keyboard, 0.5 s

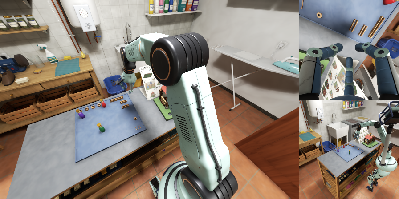R -146 458 531, -17 98 7, -41 -13 90, 32, tips 0 -24 147, 20 12 146, -21 12 146. Base. Camera 684, 0 73 69, 100 0 0

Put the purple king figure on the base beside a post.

> a132 f31 s31 i3 j4
